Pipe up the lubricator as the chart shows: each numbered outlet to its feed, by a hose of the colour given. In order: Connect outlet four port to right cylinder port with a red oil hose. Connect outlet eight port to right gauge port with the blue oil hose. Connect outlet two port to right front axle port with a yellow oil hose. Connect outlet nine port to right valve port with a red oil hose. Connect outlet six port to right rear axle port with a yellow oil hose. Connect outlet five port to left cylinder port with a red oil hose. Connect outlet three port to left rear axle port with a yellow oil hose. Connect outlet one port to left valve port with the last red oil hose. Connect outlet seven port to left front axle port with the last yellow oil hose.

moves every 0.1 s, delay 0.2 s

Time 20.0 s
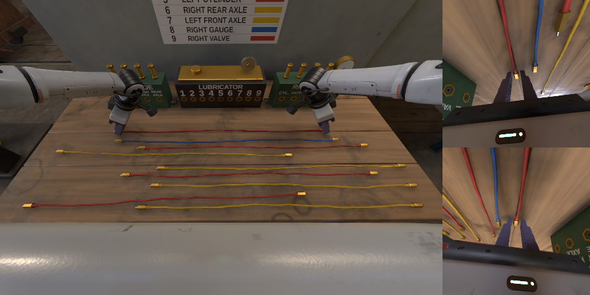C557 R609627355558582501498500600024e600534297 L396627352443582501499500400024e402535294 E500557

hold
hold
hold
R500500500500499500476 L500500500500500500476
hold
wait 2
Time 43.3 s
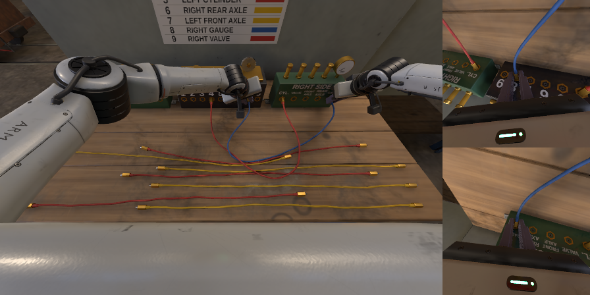C557 R619615386513581557402517498014e621531280 L531615385532575558409541497014e452541304 E500557

R500500498
hold
R500500498499500500510 L499500498499500501510
hold
hold
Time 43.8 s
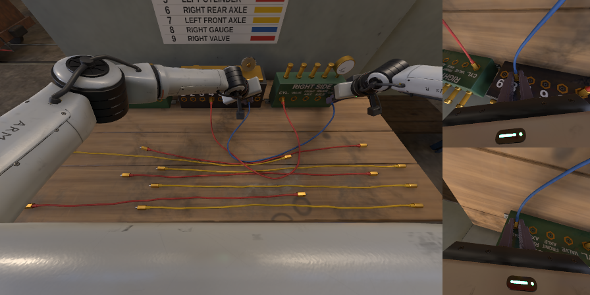C557 R619615386513581558402517498014e622530279 L531615385532575558409541498014e451541304 E500557

R500500497
hold
L500500499
hold
hold
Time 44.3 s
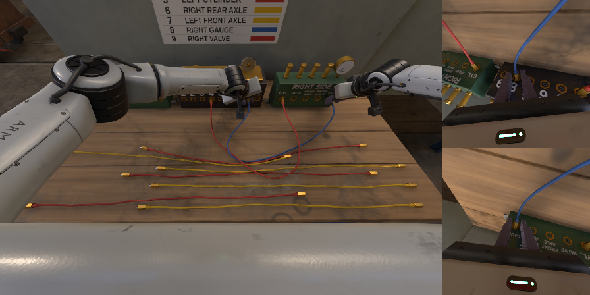C557 R619615386513581557402517498024e622530279 L531615385532575558409540497024e451541304 E500557

hold
R498489492 L496490492
R496478484 L489479484
R492471480 L476472481
R487472480500501500500 L466473481500499500500
R483479481500504501500 L456479484499497500500e454475496
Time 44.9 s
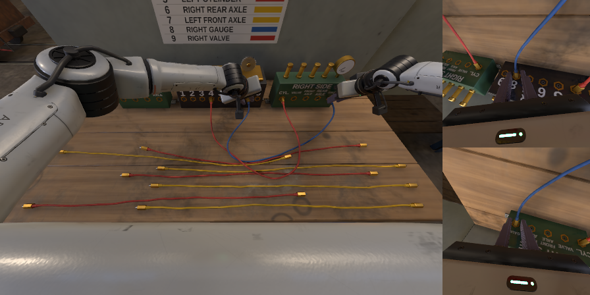C557 R618609381513581557402517498024e627526273 L527609380532575558409540498024e442534305 E500557

R482486482500507501500 L450486486498494501500
R483493483501508501500 L446493487497491503500
R485497485501509501500 L444498487497488503500
R485500485500511501500 L444501486496486503500
R484501485500512502500 L444502486496485504500
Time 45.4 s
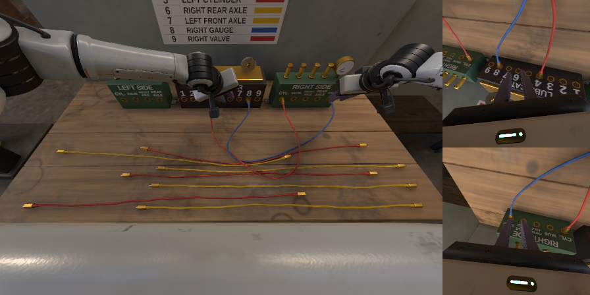C557 R610600372517580557402516507024e629524268 L505601372525576559409539489024e423526302 E500557

R484501484501512502500 L443502486496485504500
R484501484501512501500 L443501486497485504500
R483501484501512501500 L443501486497485504500e476492486
R483501483501512501500 L443502486496485504500
R483501483501512502500 L443502485496485504500
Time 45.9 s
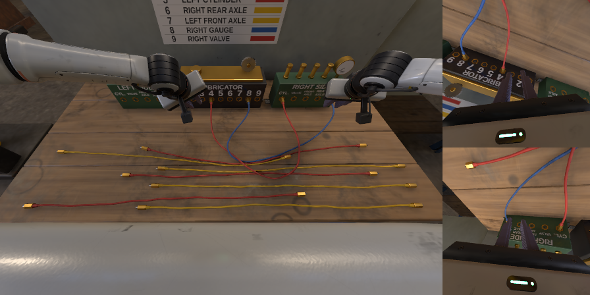C557 R601600362529580553406513531024e627523272 L471601363503581559414532460024e403522294 E500557

R484501484500513502500 L444501485496485504500
R483501483500513501500 L444501485496485503500
R483501483501512501500e488496514 L444501485497485503500
R484501483501512501500 L445501484497485504500e480498481
R484501483500513502500 L445500484496485504500e483497482
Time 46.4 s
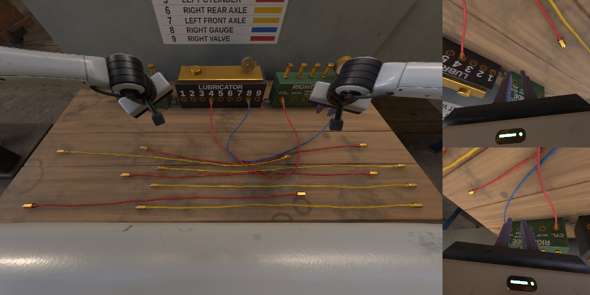C557 R592601352538580546416510553024e622522278 L441602354483584551427524436024e390521283 E500557

R483501483501512502500 L445500484496485504500e483499481
R483501483501512501500 L445501484497486504500e483502480
R483501483501512501500 L446501484497486504500e484502480
R483501483500513501500 L446500484497485504500
R483501482500513502500 L446500484497485504500
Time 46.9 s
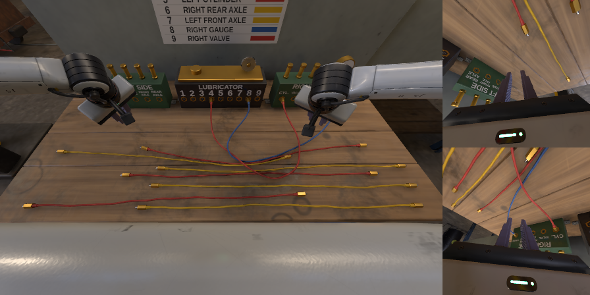C557 R583601343546580538430506571024e614522286 L411602345465585539446515417024e380521271 E500557

R483501483501512502500 L446500484497486503500
R483501482501512501500 L446500483497486503500
R482501483501512501500 L446500483496485504500
R483502484501511502500 L447501484496485504500
R485503485500511502500e485498509 L447501483497486504500
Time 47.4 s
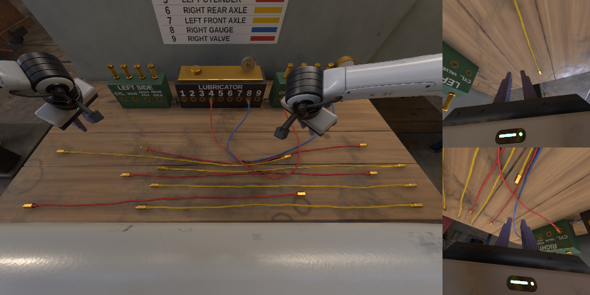C557 R574602334551581529447503584024e607523292 L384602337453585524467508406024e374523262 E500557

R486505485500511501500e481492510 L449503483497486504500
R486507487501510501500 L453507485497487503500
R488516489501508501500 L466517490498491502500
R491525490500506501500 L481524494500495502500
R495528494 L493526498500498502500
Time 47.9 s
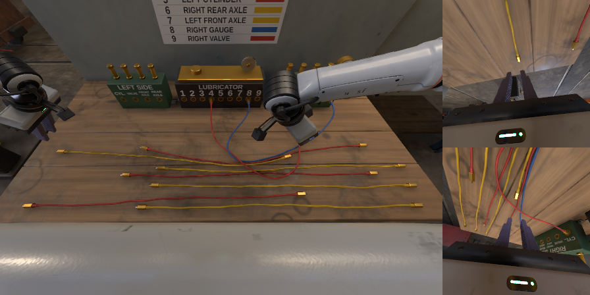C557 R565604325554582519467500594024e597524298 L354605327444583503495500400024e371527257 E500557

R498525498500501500500 L499524500
R500515500 L501515501
hold
hold
hold
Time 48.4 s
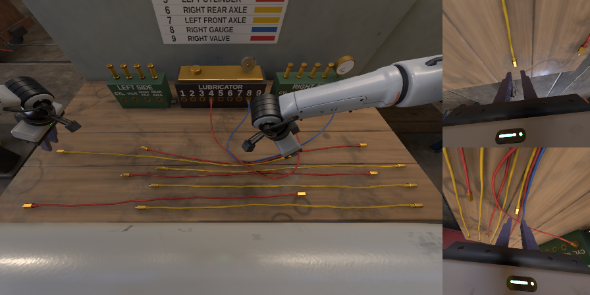C557 R563616323555582516471500596024e594530300 L350616326442582501498499400024e372529260 E500557

hold
hold
R499505499504501502497 L500504499500498500500
R499511499508502503500 L501510499500497500500
R499514499511501503500 L501513500500497499500
R499513499511501503500 L501513500
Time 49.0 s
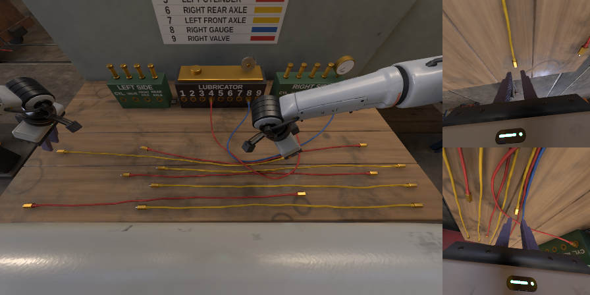C557 R563617323554582518471498596024e594530300 L351617326442582500499500400024e372529260 E500557

R500511498509500503500 L501510500501499500500
R500510499506500502500 L500508500
R500509498 L500507500500500500500e499507501
R501508496e499505500 L500508500e500508499
R501505495498500499500e499501501 L500507499e501506500
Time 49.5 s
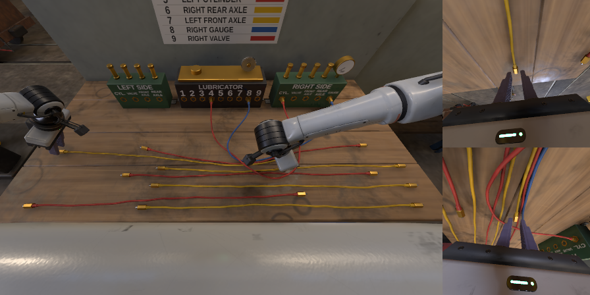C557 R563624322550580532474480594021e596535299 L351623326443582499503500400024e373532263 E500557

R501503495495500499500 L500505500
R501503497491500498500 L500504501
R500503500489500497500 L500504500
R499502501489500497500 L500504500
R500503500491500498500 L500503500
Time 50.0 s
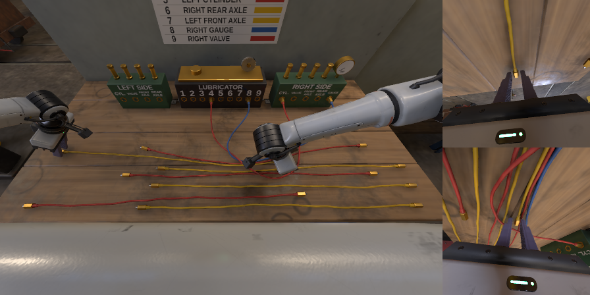C557 R563626320552582524473489596021e594536300 L351626326443582499503500400024e374534263 E500557

hold
R500504500498500500500
hold
hold
R500504500500499501479 L500500501500500500476
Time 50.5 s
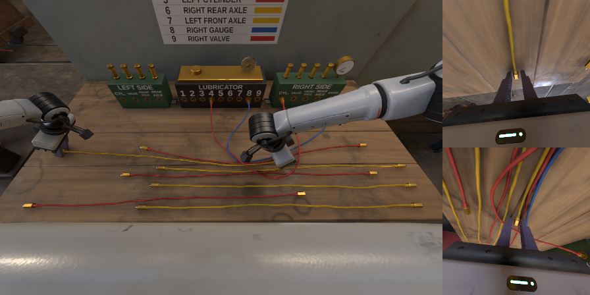C557 R563626321555582516473500596021e592536301 L351627326443582499503500400024e374534264 E500557

hold
hold
R500504500499500500500 L501500500
hold
L500500500
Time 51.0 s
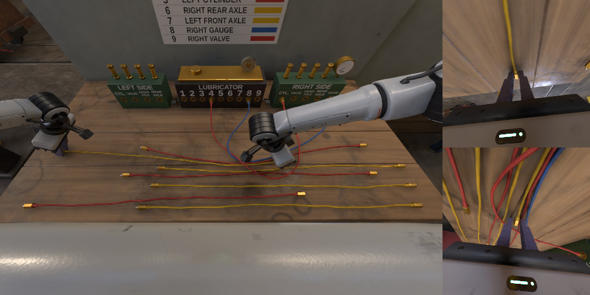C557 R563626321555582516473499596020e592536301 L351627326443582499502500400015e374534264 E500557

hold
hold
R499491498 L502488500
R497477498 L505473500500501500500
R496463501500497500500 L508461502500504500500
R498457504500493500500 L513457503500507500500
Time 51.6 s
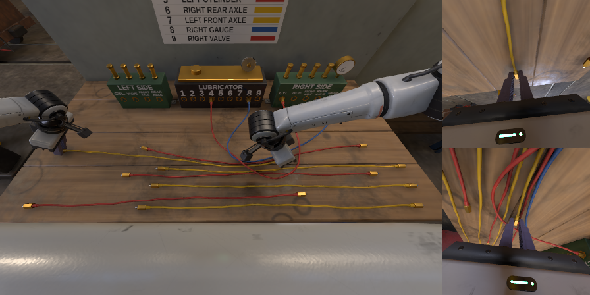C557 R563623320555582516473500596014e592535300 L352623326443582499502500400014e374534262 E500557

R510461514500491500500 L525462507500511500500
R523471522500489500500 L537471511499514500500
R531478527500488500500 L544477514499514501500
R533482528500488499500 L547481515500514500500e508489515
R531485529500486499500 L547485515500514500500
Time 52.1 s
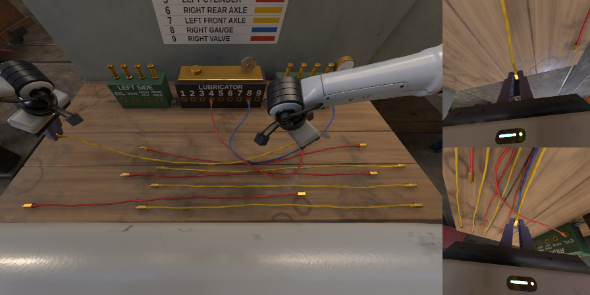C557 R570603329551582525455500589014e604521294 L368603331444582512480500402014e372528259 E500557

R528488529500484499500 L546488515500515499500
R523492526500484499500 L545492515500515499500
R517496522500485499500 L544495515500515499500
R512499519500486499500 L545498516500516499500
R510500516500488499500 L546501516501517498500
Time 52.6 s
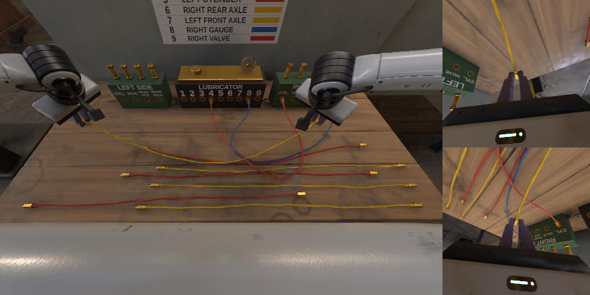C557 R584597344543582538432501574014e617519283 L393597339450582527454501411014e377524268 E500557

R508501514500488499500 L545503516501518498500
R507502514500488499500e509499490 L544504516501518498500
R506502514500487499500e507498491 L544505516501518499500
R505503514500487499500 L544506516501518499500e514498516
R505504514499486500500 L544506515501517498500e514498515
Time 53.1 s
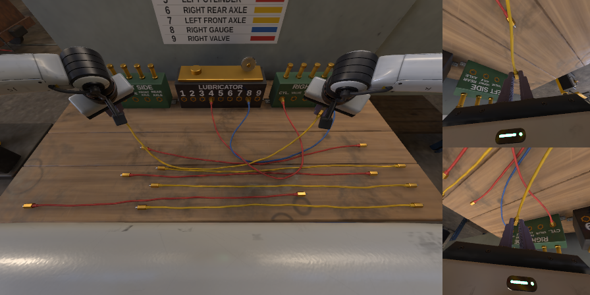C557 R588598352534581547417503555014e622519277 L417598348463583543427503432014e384523277 E500557

R505505514499486500500 L544505515501517498500
R505505514500486499500 L544506515501518498500
R505505514500486499500 L545506515501518498500
R504505513500486499500 L545506515501518498500
R504505513500487499500 L545505515501518498500
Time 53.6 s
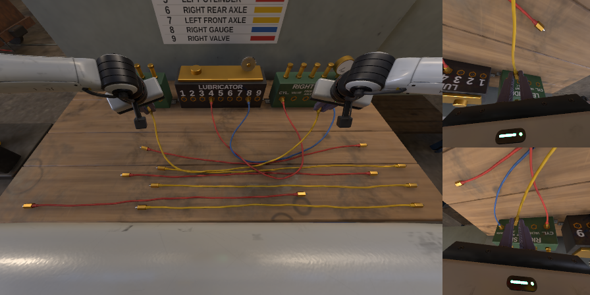C557 R591600359523581553406505534014e625520274 L439601356480583552410505456014e390523284 E500557

R504506512500488499500 L544505514501517498500
R503506512499488499500 L543506514501517499500
R503508514499488499500 L539509515501515499500e519504513
R503511517500489500500e499508503 L532513517501512498500e517506511
R503517519500491500500e497514507 L519518518501508499500
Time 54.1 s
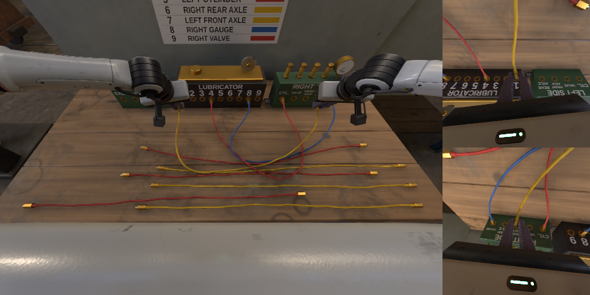C557 R593604367510582556401508508014e627522272 L466606365501582557401508490014e402527293 E500557

R502521520500494500500 L507521518500504500500
R500518520 L501517518
R499513518 L500513517
R500506516 L500507516
R500502514 L500502514
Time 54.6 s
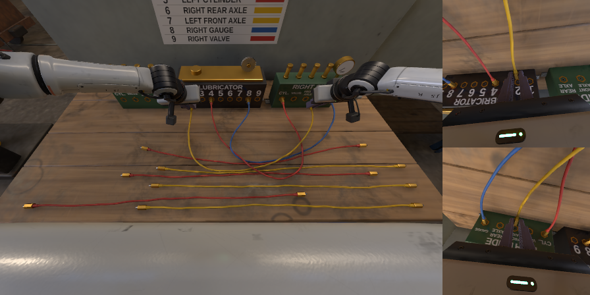C557 R593613377505582557400507498014e624527277 L471614374506582557400509498014e408531297 E500557

R500500508 L500499509
hold
hold
R500499500
R500500501 L499500500
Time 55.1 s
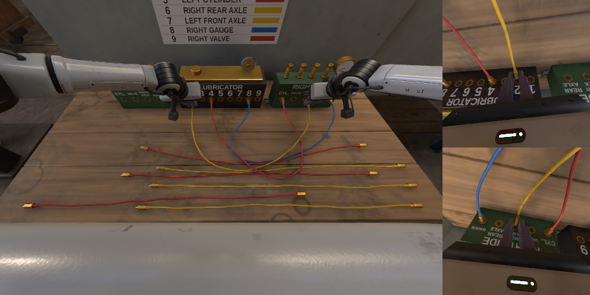C557 R593614382505582557400507498014e620529281 L471615379506582557400509498014e411533298 E500557

R500500503500498500500 L499500503501502500500
R499499505500497499500 L500499505501503499500
R500499506 L500500506
R500500506500499500500 L500499506500501500500
R500500506 L500499506
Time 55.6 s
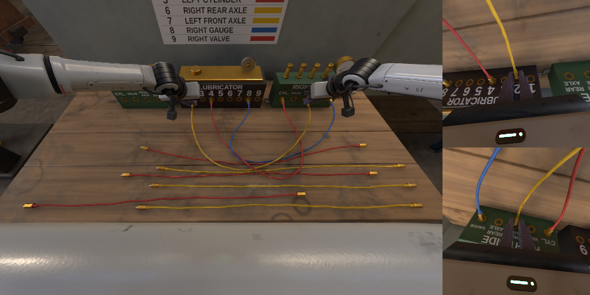C557 R593614384504582557400508496014e619529282 L471615381508581558400510501014e411533298 E500557

R500498507 L500499506
R500498509 L500499508
R499498510 L500499508
R499498512 L500498509
R499498514 L500498511
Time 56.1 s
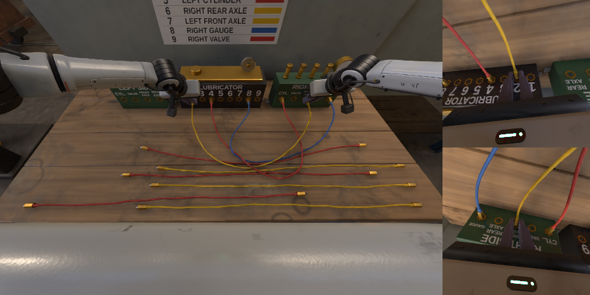C557 R593614386504583556400508495014e617529285 L471615383508582556400509501014e412533299 E500557

R499498515 L500498513
R499498515 L500497514
R499497514
L500497510
hold
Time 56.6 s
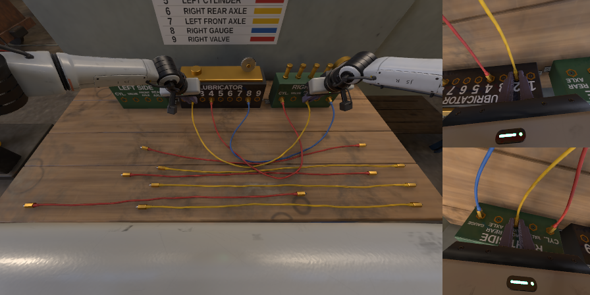C557 R593614388504584554400508495014e616530286 L471615385508583555400509501014e414534300 E500557

hold
R499497509 L500498507
R499498505 L500499504
R499499501 L500500500
R499500498 L500500498
L500500497
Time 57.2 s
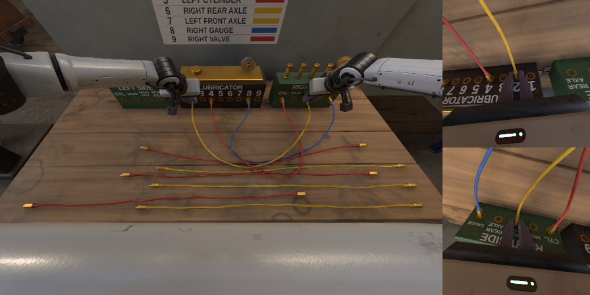C557 R593614387504583556400508495014e616530285 L471615384508582557400509501014e413534299 E500557

hold
hold
R499500498500500500510 L500500497500500500510
hold
L500500497499500500500
hold
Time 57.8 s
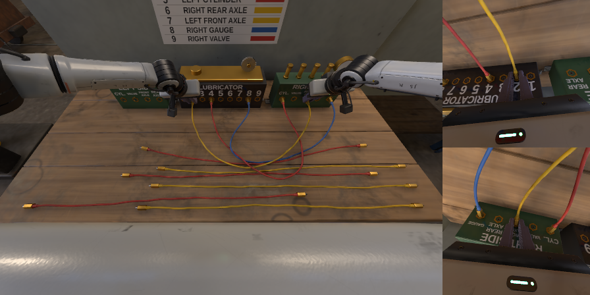C557 R593614386504582558400508496014e618530283 L471615384508581558400509501014e412534298 E500557

hold
hold
hold
hold
hold
hold
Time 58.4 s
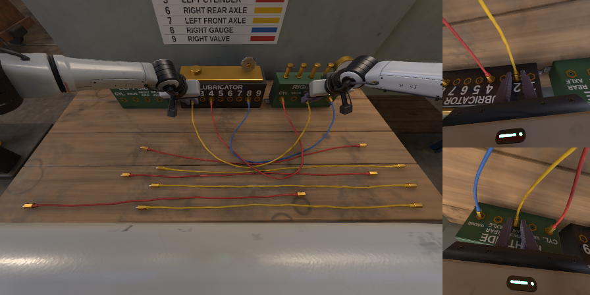C557 R593614386504582557400508495024e618530284 L471615383508581558400509501024e412534299 E500557

R500490493 L499490493
R500478485 L497478485
R505468479500501500500 L492468478500499500500
R512467476500504501500 L487467475500497500500
R517477478500510501500 L484477477499492500500
R519490482500515500500 L483489480499487501500
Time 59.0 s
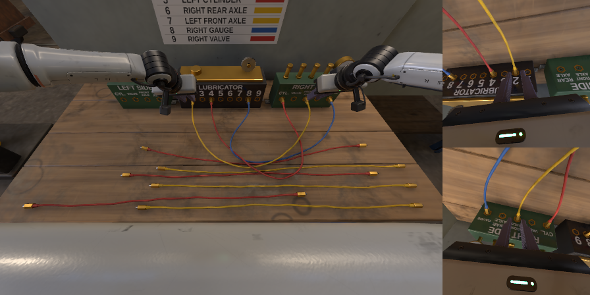C557 R595604379505582558400508497024e623526278 L468605376508581558400509500024e407529296 E500557

R519498485500517500500e504496493 L483497483499485501500
R519500485501518501500e503495494 L483500484499485501500
R519500485501518501500e503499495 L483501484499485501500
R518501485500517500500 L484501484499485502500
R517502485500517500500 L485501485499486501500
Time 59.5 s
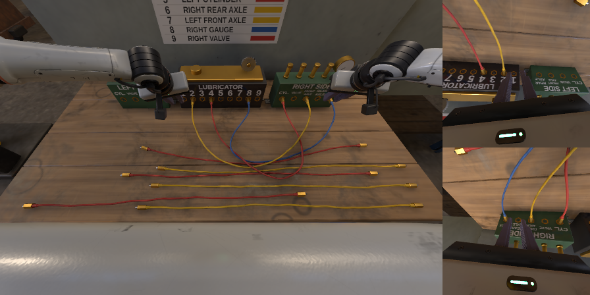C557 R605599369520581555404506526024e628522270 L459600366493582557403508476024e401524292 E500557

R517502485500518501500 L485501485499486501500e503495501
R517502484500518501500 L484501484499485501500
R517502484500518500500 L484501483499485501500
R517502484501518500500 L485501483499486501500
R516501485501517500500 L485501483499486501500
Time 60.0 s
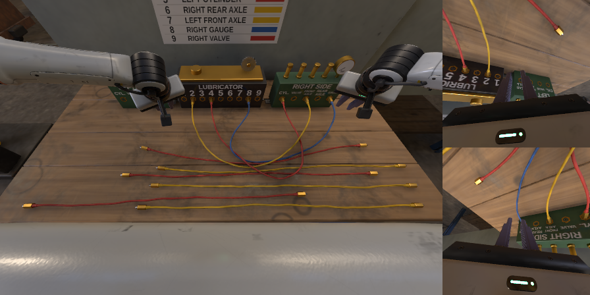C557 R615600361536581546418505556024e629523269 L451600357476582552414506450024e401522292 E500557

R517501484500517501500 L485501483499485501500
R517501484500518501500 L484501483499485501500
R517501484500518500500 L485502483499485502500
R516501484501517500500 L485502483499485501500
R516502484501517501500 L485501483499486501500
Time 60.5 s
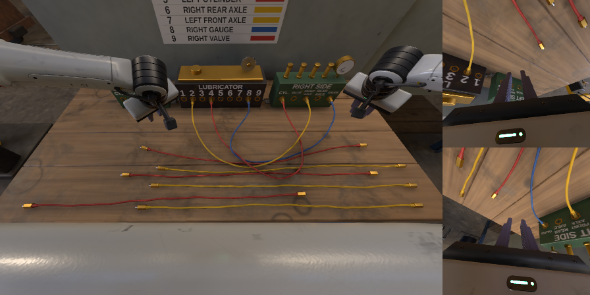C557 R624601352549581533441503581024e629524269 L442601347462582542431504428024e401523292 E500557

R516502483500518501500e498498503 L485501483499486501500
R515503483500518500500 L486502483499485501500
R515503484501518500500 L486504483499485501500
R515507484500517501500 L486506482499486501500
R514511484500516501500 L486509483499486501500
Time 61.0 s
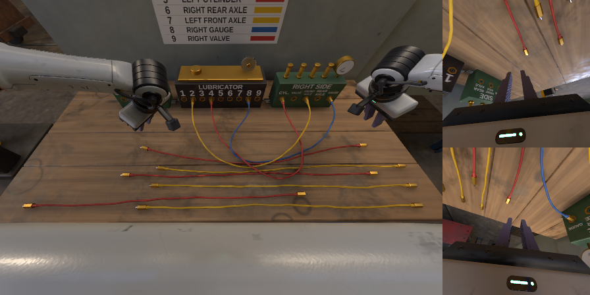C557 R634602342556581514474501597024e629524269 L433602337450582527456502410024e401524292 E500557

R511518487500513500500 L489517487499489501500
R508523492500509500500 L493524491499493501500
R504525496500504500500 L497526496
R501523499 L499523499500499500500
R500514500 L500514500
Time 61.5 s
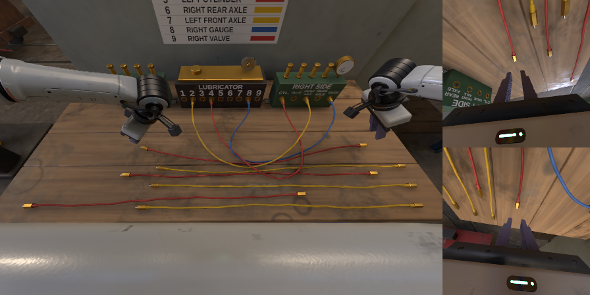C557 R639611337557582502495501600024e628527271 L428611330445582516472500404024e400529292 E500557

hold
hold
hold
R498509499501500500500 L501509500500498500500
R497518499 L502518500500496500500
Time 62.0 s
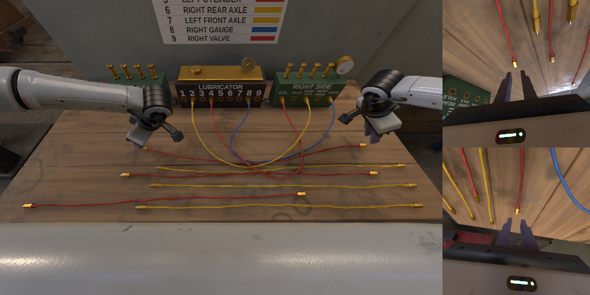C557 R639616337557582502495501600024e627530272 L428616331445582516472500404024e401532293 E500557

R498520499 L502520500
R499518500 L501517500500499499500
R500515500 L500514499
R500512500 L500512500500500500500
R500507500 L500507500
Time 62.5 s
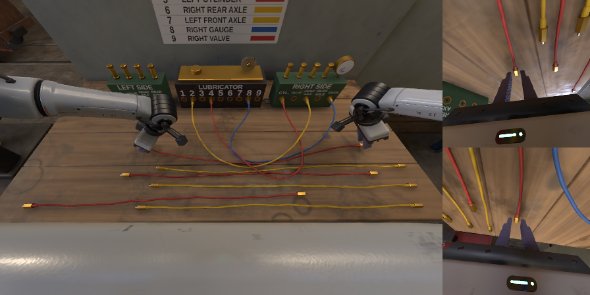C557 R638625336558582503495500600024e626533274 L429624330445582514476500403024e404537295 E500557

hold
hold
L500500500
R500500500500500501476 L500500500500500500476
hold
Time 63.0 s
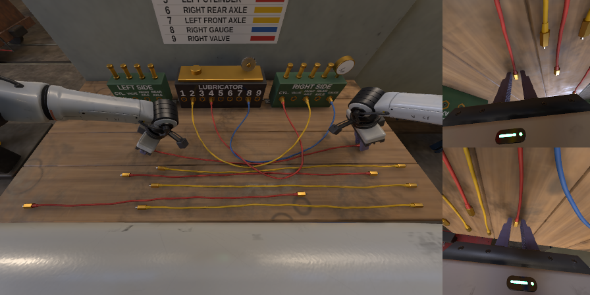C557 R638627336558582503495500600024e626534275 L429627330444582514476500403024e405538295 E500557

L500500500
hold
hold
hold
hold
